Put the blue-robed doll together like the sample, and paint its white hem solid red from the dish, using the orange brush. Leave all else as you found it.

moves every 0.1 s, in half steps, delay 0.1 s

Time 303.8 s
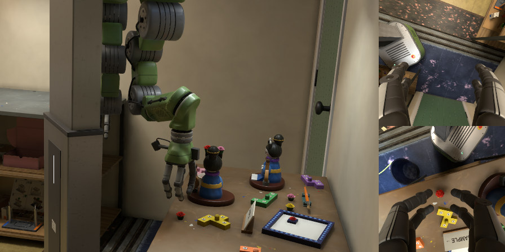C514 R497634577501600501542499591035t518475647i518525646m482525647r482475647e463582646 L412645776500600500491500600126t518574647i518426647m482426647r482574647e426597703

R489508499499500502500e495510487
R496500500e495506482
Re495506482
hold
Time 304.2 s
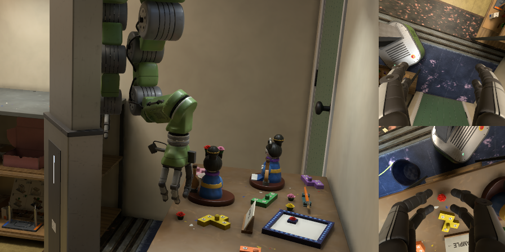C514 R496636577500600500542500591035t518475647i518525646m482525647r482475647e464583648 L412645776500600500491500600126t518574647i518426647m482426647r482574647e426597703

hold
R496502500
R494502499
R494502499
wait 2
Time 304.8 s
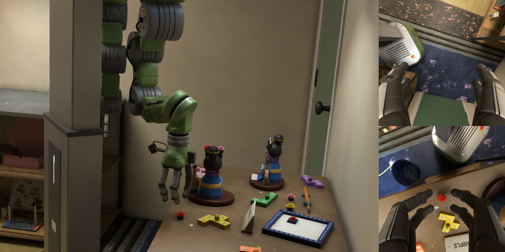C514 R495636577500600500542500591035t518475647i518525646m482525647r482475647e464583648 L412645776500600500491500600126t518574647i518426647m482426647r482574647e426597703

R496496500e497504483 L497498501e501490489
R496484500e497490483 L497486501e501478489
R496472500e497476483 L497472501e500468491
R496468500e497472483 L497468501e500464491
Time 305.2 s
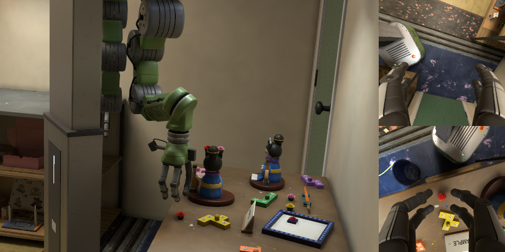C514 R496633576500600500542500591035t518475647i518525646m482525647r482475647e464582648 L413642776500600500491500600126t518574647i518426647m482426647r482574647e426595703

R496474500e497478483 L496476500e500470491
Le500482491
L497502503
hold
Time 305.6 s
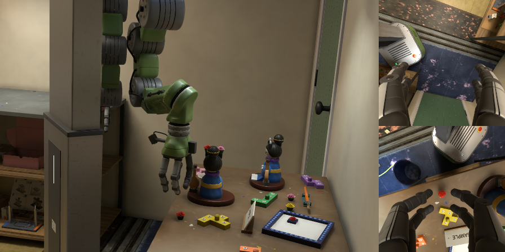C514 R496629576500600500542500591035t518475647i518525646m482525647r482475647e464576648 L412638776500600500491500600126t518574647i518426647m482426647r482574647e426589703

L497502501
hold
R496502500t500497500i500502501m500503500r500497500
R496512500
R496522500i500502500
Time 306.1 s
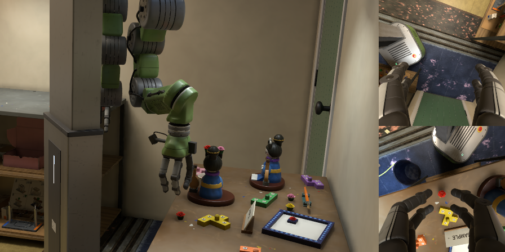C514 R496629576500600500542500591037t518473647i518526647m482526647r482474647e464576648 L412638776500600500491500600126t518574647i518426647m482426647r482574647e426589703

R496528500
R496532500
R496536500
R496538500
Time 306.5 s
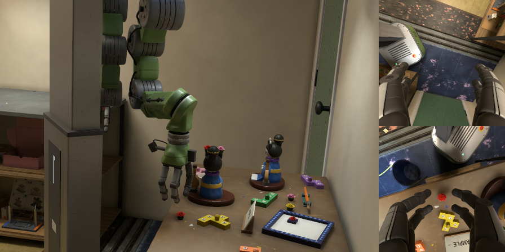C514 R496636577500600501542500591040t518472647i518528647m482528647r482472647e464578648 L412638776500600500491500600126t518574647i518426647m482426647r482574647e426589703

R496542500
R496544500
R496536500
R496526500
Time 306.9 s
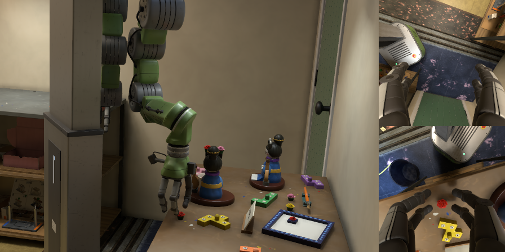C514 R496644576500600501542500591040t518472647i518528647m482528647r482472647e464580648 L412638776500600500491500600126t518574647i518426647m482426647r482574647e426589703

hold
R496504500
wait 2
Rm500493500r500508500
Rm500495502r500505502
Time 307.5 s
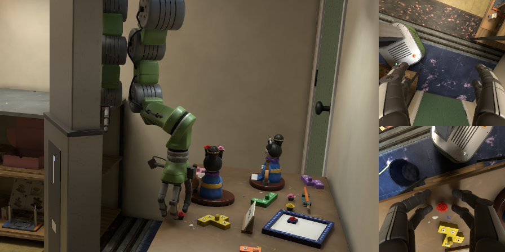C514 R496647576500600500542500591040t518472647i518528647m482528647r482472647e464581648 L412638776500600500491500600126t518574647i518426647m482426647r482574647e426589703

Rm500495501r500505501
Rm500494501r500506501
Rm500493500r500507500
Rm500493499r500508499
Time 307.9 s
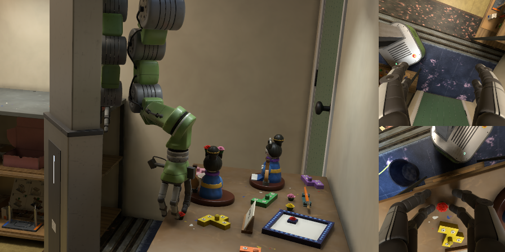C514 R496647576500600500542500591040t518472647i518528647m482522648r482478648e464581648 L412638776500600500491500600126t518574647i518426647m482426647r482574647e426589703

Rm500492499r500509499
Rm500491498r500509498
hold
hold
R497482501
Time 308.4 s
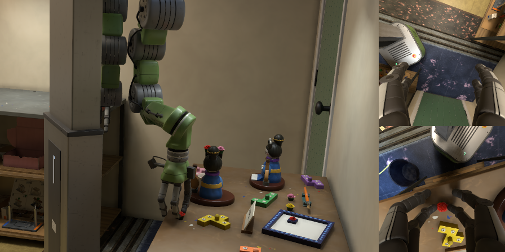C514 R496647576500600500542500591040t518472647i518528647m482519649r482482649e464581648 L412638776500600500491500600126t518574647i518426647m482426647r482574647e426589703

R503464499
R523458497
R546462497
R570464492500496500500
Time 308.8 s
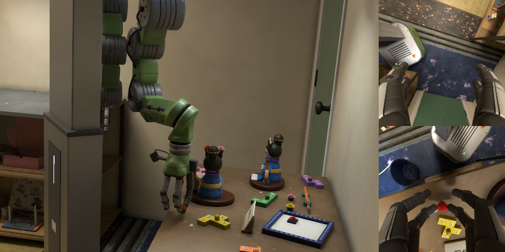C514 R498641576500600500542500591040t518472647i518528647m482519649r482482649e463580647 L412638776500600500491500600126t518574647i518426647m482426647r482574647e426589703

R587470492500492500500
R596474491501486498500
R598478492501480498500
R599478495501476498500
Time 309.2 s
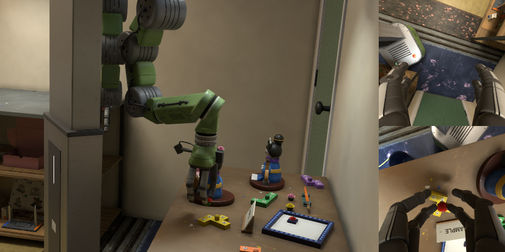C514 R516634574499600500537501593040t518472647i518528647m482519649r482482649e465582633 L412638776500600500491500600126t518574647i518426647m482426647r482574647e426589703

R599478499501474498500
R597476509501472498500
R594472521501470498500
R586468537501468498500
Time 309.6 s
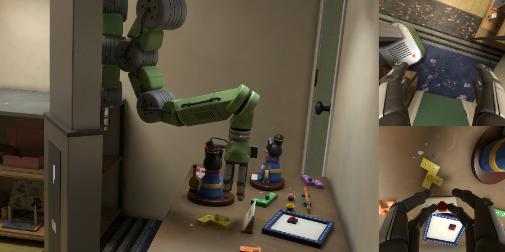C514 R539629574499600500518500598040t518472647i518528647m482519649r482482649e476581621 L413638776500600500491500600126t518574647i518426647m482426647r482574647e426589703

R577466553499466497500
R566464568499466497500
R552464579501466498500
R537464587501466498500
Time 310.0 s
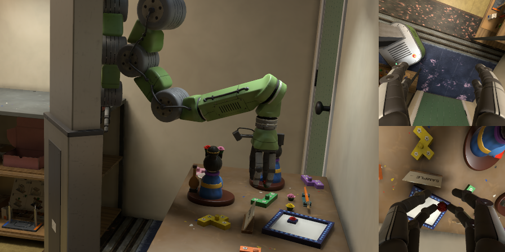C514 R557622585499600499493501600040t518472647i518528647m482519649r482482649e486578617 L413638776500600500491500600126t518574647i518426647m482426647r482574647e426589703

R527464594501466498500
R519466597503466499500
R517466598503468499500e532472512 Le501500489
R515468597502470501500e531466514 Le501502489
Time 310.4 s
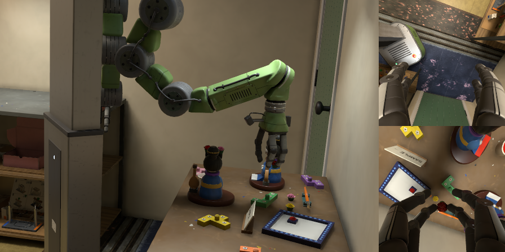C514 R565614605500600499468501595040t518472647i518528647m482519649r482482649e489574619 L412638776500600500491500600126t518574647i518426647m482426647r482574647e426589703

R512468598502470501500e535464516 Le500502491
R512468598501474498500e538470518 Le500502491
R510470599501476498500e539470520 Le500502491
R507474596502480501500e540474523 Le500502491
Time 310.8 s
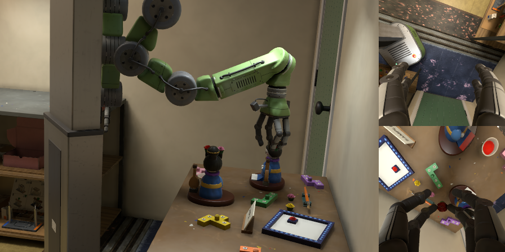C514 R569607627500600499448501585040t518472647i518528647m482519649r482482649e492566623 L412638776500600500491500600126t518574647i518426647m482426647r482574647e426590703

R501478589502484501500
R494486570503490499500
R488496550
R488500525
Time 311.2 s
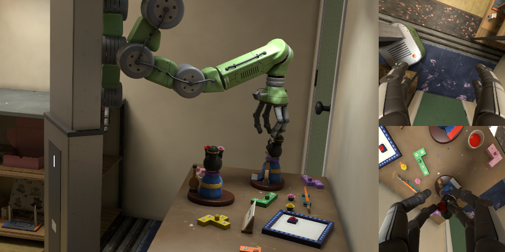C514 R570602645500600499438500578040t518472647i518528647m482519649r482482649e496562628 L413638776500600500491500600126t518574647i518426647m482426647r482574647e426590703

R492500507
hold
hold
R495508497503496499500
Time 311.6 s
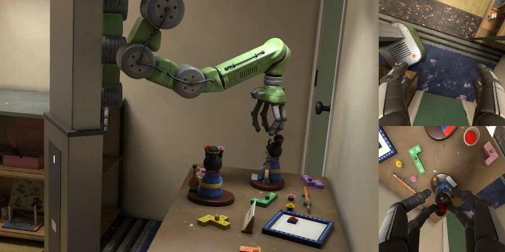C514 R569602649500600500438500578040t518472647i518528647m482519649r482482649e496562628 L412638776500600500491500600126t518574647i518426647m482426647r482574647e426590703

R494516495505494498500
R495516496
R496512498
R496510500
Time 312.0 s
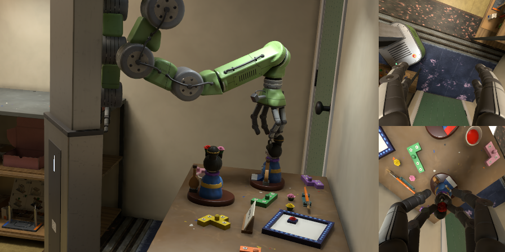C514 R569604648501600503436498577040t518472647i518528647m482519649r482482649e495564628 L412638776500600500491500600126t518574647i518426647m482426647r482574647e426590703

R493510501
R495508502
R495508502
R496506500
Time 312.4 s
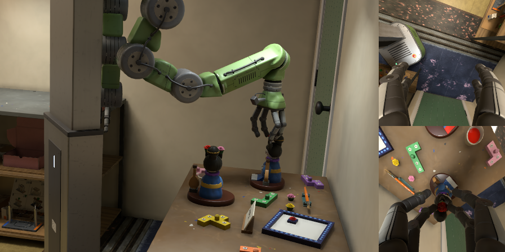C514 R569607648501600502436498577040t518472647i518528647m482519649r482482649e494565628 L412638776500600500491500600126t518574647i518426647m482426647r482574647e426590703

R496506500
hold
hold
hold
